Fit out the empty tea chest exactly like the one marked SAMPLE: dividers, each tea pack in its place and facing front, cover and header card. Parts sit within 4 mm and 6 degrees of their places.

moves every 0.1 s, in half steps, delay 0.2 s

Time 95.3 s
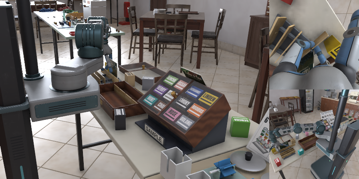C522 R449635690500600500590500543002t500490658i625500638m500511658r375500637e450557619

Rt500524482i493500506m500463470r507500506
Rt500526481i493500506m500462468r507500506
Ri493500505r507500505
Rt500525482i493500505r507500505
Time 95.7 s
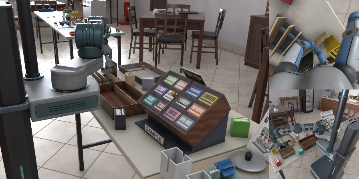C522 R449635690500600500590500543000t500492657i620500642m500509657r380500641e450557619

Rt500523484i507500494r493500494
Ri511500491r490500491
Rr487500488
Ri506500494r493500494
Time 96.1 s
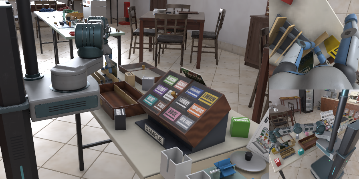C522 R449635690500600499590500543000t500492656i617500644m500508657r381500643e450557619

Rr499500499
Rr502500502
hold
hold
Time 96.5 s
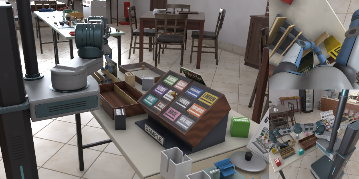C522 R449635690500600500590500543000t500492656i625500637m500508657r373500635e450557619

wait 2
R500478500
R500452500
R500418498e505464493
R503396493e508448486
R506400466e518410468
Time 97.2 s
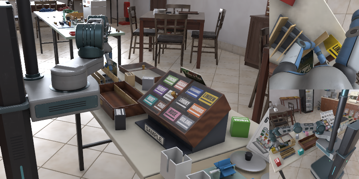C522 R449630690500600500590500543000t500492656i625500637m500508657r374500636e450554619

R510422431e532390441
R514462398e543404415
R516498377498500500500e544424400
R516516369
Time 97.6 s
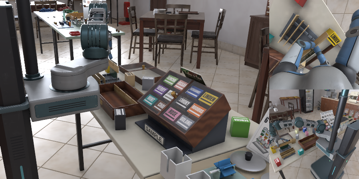C522 R450611683500600500590500543000t500492656i625500637m500508657r374500636e454537611

R516518369496500501500
R514518369
R515518371
R517516371
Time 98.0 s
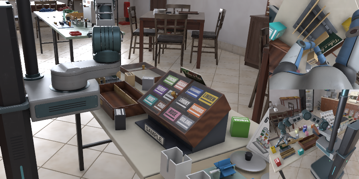C522 R454612656501600500590499543000t500492656i625500637m500508657r374500636e463521589

R517516371496500501500
R515518371
R515518373e511472415
R516516377
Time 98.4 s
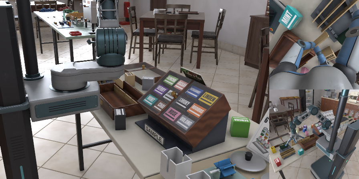C522 R458616629501600499590500543000t500492656i625500637m500508657r374500636e467511569

R516514387
R511512415496498499500
R507508442
R503504471498500500500
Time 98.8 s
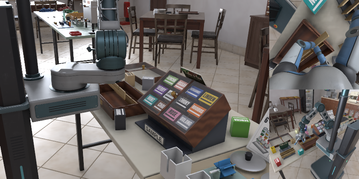C522 R461619605501600499590500543000t500492656i625500637m500508657r374500636e469505552

R501500492
R500500500498500500500
hold
hold
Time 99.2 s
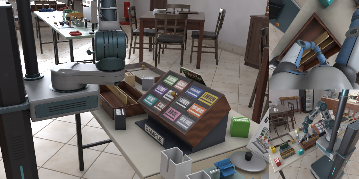C522 R463620595501600498590500544000t500492656i625500637m500508657r374500636e470503547

R500500500499500496500
R498502500501500494500
R496504501503500493500
R498502502503500493500
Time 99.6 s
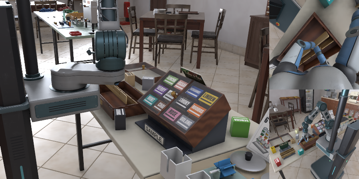C522 R463621595502600497590500544000t500492656i625500637m500508657r374500636e469503547

R498500502
hold
hold
hold
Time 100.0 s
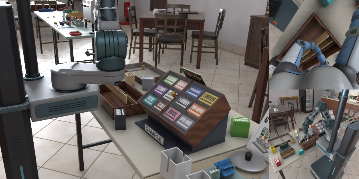C522 R463621595506600499590495544000t500492656i625500637m500508657r374500636e468503548

R500502498
R500506498
R500510498
R500510500
R500510500
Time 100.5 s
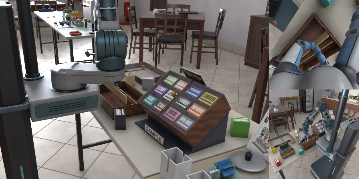C522 R462622595506600499590495544000t500492656i625500637m500508657r374500636e467503548

R500510500
R500512500
R500510500
R500510500
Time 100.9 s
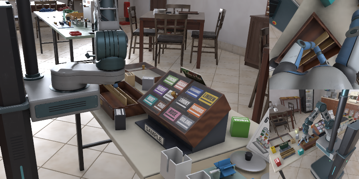C522 R462624595506600499590495544000t500492656i625500637m500508657r374500636e467504549

R500510498
R500512498
R500510500
R500508500
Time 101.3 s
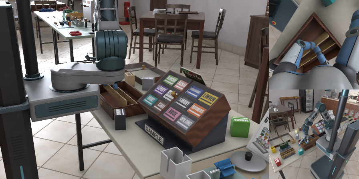C522 R462626595506600499590495544000t500492656i625500637m500508657r374500636e467505551

hold
hold
hold
hold
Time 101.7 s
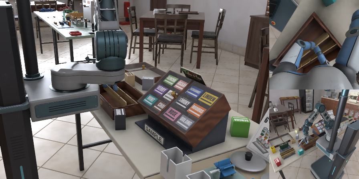C522 R462628595506600499590495544000t500492656i625500637m500508657r374500636e467506552

R500500502
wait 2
R498508500
R498518500
R500524502
R500522500
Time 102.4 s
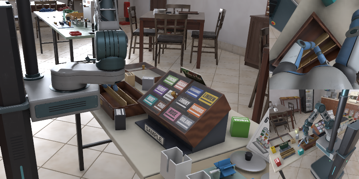C522 R462628595506600499590495544000t500492656i625500637m500508657r374500636e467506553

R500518500
R498512500
R500506500
hold
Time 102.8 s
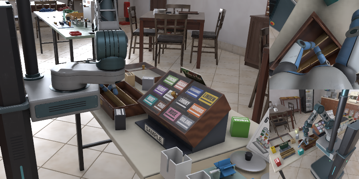C522 R462633595506600499590495544000t500492656i625500637m500508657r374500636e466509556

hold
Rt500490500m500504499
Rt500490499m500507500
Rt500490498
R498500500t500492501m500507500
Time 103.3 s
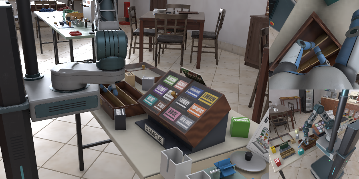C522 R462634595506600499590495544000t500491656i625500637m500509657r374500636e466509556

Rt500499502m500504501
Rt500502503m500501501
Rt500504501r500500499
hold
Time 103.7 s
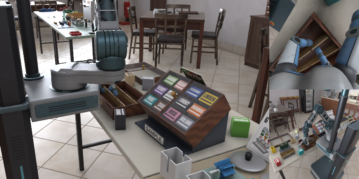C522 R462634595506600499590495544017t500480655i625500637m500516656r374500636e466509556

Rr499500499
hold
hold
R500478500
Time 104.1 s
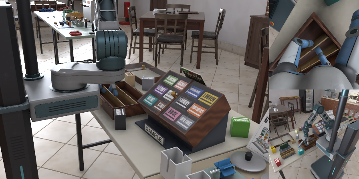C522 R462634595506600499590495544013t500484657i625500637m500516657r376500638e466509556

R499454506
R492442536
R485446572
R477468604500500502500
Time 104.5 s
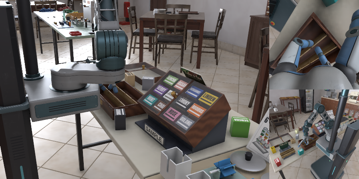C522 R462630596506600499590495544013t500484657i625500637m500516657r374500635e466507554

R474490621501500504500e492540575
R473502627i501500499
R471504627501500504500
R469506628503500504500
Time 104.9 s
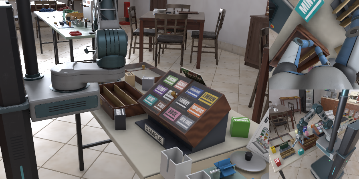C522 R457622616504600499590497544013t500484657i625500637m500516657r374500635e465510563

R471504627503500504500
R474502621503500504500
R474504613
R480504587502500502500
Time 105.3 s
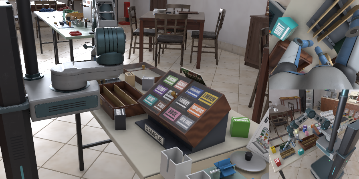C522 R451623639502600499590499544013t500484657i625500637m500516657r374500635e461520583

R486502557
R495500527504500501500
hold
hold
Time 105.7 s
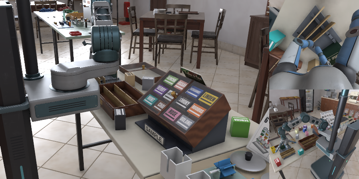C522 R445624662500600498590501544013t500484657i625500637m500516657r374500635e457529597

R500500500
hold
R500512500500502500500
R500526500
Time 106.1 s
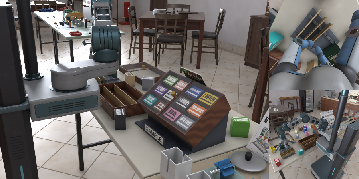C522 R445624663500600500590500544013t500484657i625500637m500516657r374500635e457529598

R500538502
R500542502e499528508
R500536500
R500528498
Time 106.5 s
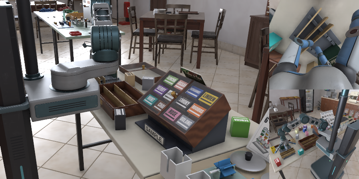C522 R445629663500600500590500543013t500484657i625500637m500516657r374500635e457532599

R500516500
hold
hold
hold
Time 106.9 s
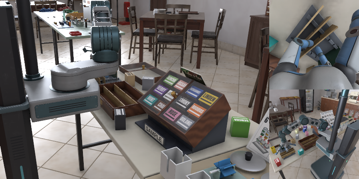C522 R445635663500600500590500543013t500484657i625500637m500516657r374500635e457536600

Rt500504500i499500501m500495500r502500503
R498500498
Rt500504500m500495500
Rt500504500m500495500
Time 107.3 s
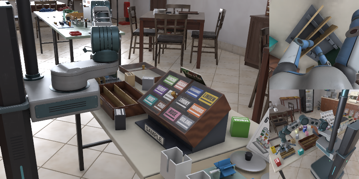C522 R445635663500600500590500543009t500486657i625500637m500514658r374500636e457536600

Rt500504500m500495500
Rt500505500m500495500
R498500498t500506496i499500501m500489493r501500501
Rt500513491i497500503m500479485r504500504
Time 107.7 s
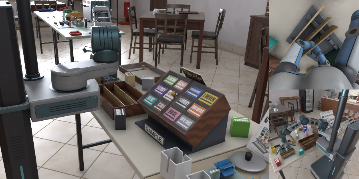C522 R445635663500600500590500543001t500490658i624500637m500510658r376500638e457536600

Rt500518487i494500505m500471477r507500506
Ri493500505m500472480r507500506
Rt500516490i505500496r496500496
Rt500516491r496500496
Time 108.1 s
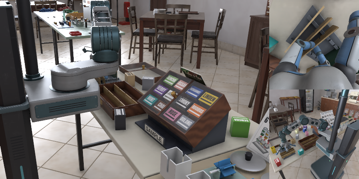C522 R445635663500600500590500543000t500491656i620500641m500508657r380500642e456536600

hold
Rr495500495
Ri503500497r496500496
Ri503500497
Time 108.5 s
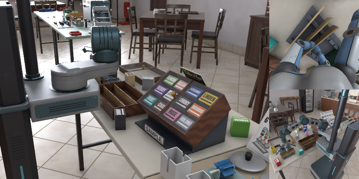C522 R445635663500600500590500543000t500491656i626500636m500508657r378500639e456536600

hold
hold
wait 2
R500480500
R501458496500498500500
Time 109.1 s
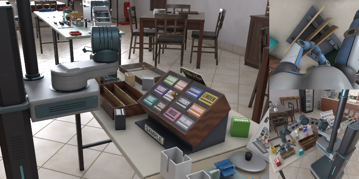C522 R445635663500600500590500543000t500491656i629500633m500508657r374500636e456536600

R510436476500486500500
R519428452500470500500
R530438423500450500500
R536458400498434498500
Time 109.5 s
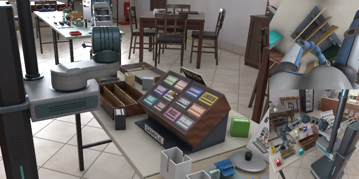C522 R445627661500600500588500547000t500491657i629500633m500508657r374500636e457530597

R540470389498428498500
R540476387498428500500
R542482386498426500500
R542492386496424501500e526462408
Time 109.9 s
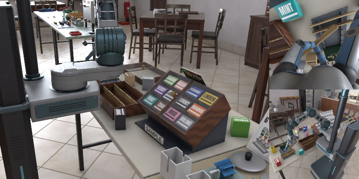C522 R454616639500600501554499584000t500491656i629500633m500508657r374500636e464517579

R542504386496424501500e523472414
R542512386498426500500
R539520393498430500500
R533524404498436500500
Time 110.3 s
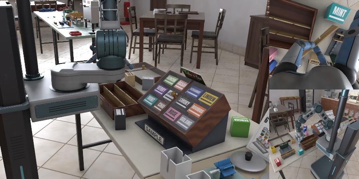C522 R463615618500600500508500600000t500491656i629500633m500508657r374500636e470508559

R526522430498452500500
R518516454500470500500
R508508478498486498500
R502502491498496498500
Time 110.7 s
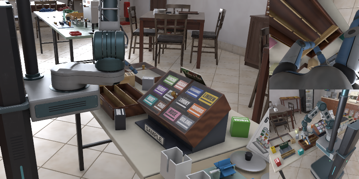C522 R471620597499600500460499592000t500491656i629500633m500508657r374500636e473503546

hold
hold
hold
R500504502502502500500
R498508500
